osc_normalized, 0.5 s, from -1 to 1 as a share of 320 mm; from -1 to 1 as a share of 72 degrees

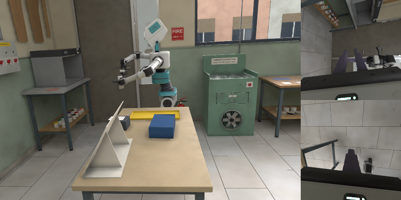R 471 25 948, 2 21 -98, -9 -97 -21, 0. L 494 222 1002, 50 -84 -21, 11 -18 98, 25. Base. Camera -151 2425 1427, 13 -95 -27, -99 -12 -5

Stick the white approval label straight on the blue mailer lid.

[-0.001, 0.001, 0.000, 0.000, 0.000, 0.000, 1.00, -0.001, 0.001, 0.000, 0.000, 0.000, 0.000, 0.61, 0.425, 0.040, 0.158]
